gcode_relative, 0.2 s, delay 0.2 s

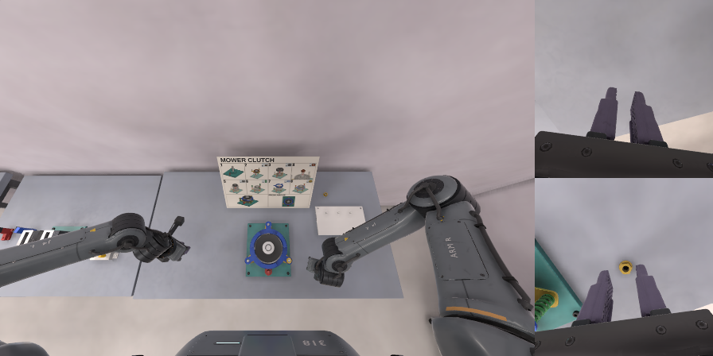R 179 -204 61, 8 -4 -100, -27 -96 1, 32. L 239 326 157, 0 0 -100, -50 -87 0, 20. Base. Head 0 67. Camera 218 0 901, 39 0 -92, 0 -100 0

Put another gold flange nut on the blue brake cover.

T1 G91 G1 X-1.1 Y0.1 Z-16.8 A-0.1 B1.3 C7.5 S31.8
